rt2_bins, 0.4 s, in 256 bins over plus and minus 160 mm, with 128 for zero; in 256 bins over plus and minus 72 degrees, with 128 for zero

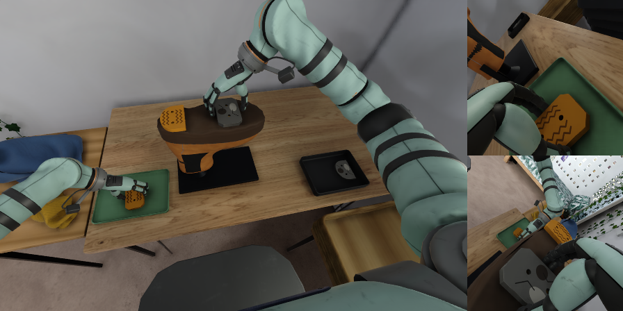R 478 -83 288, 0 0 -100, 0 100 0, 64, tips 13 2 104, 18 78 105, 3 78 105. L 424 240 18, 0 0 -100, -7 100 0, 52, tips 13 -7 105, 18 -72 105, 3 -72 105. Base. Head -12 50. Camera 130 -15 620, 53 -13 -84, -21 -98 3

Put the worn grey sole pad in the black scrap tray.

0 128 128 128 128 128 128 135 130 153 123 127 113 126 128 120 127 128 128 128 128 128 128 141 127 128 128 128 131 127 128 131 127 128 128 128 128 128
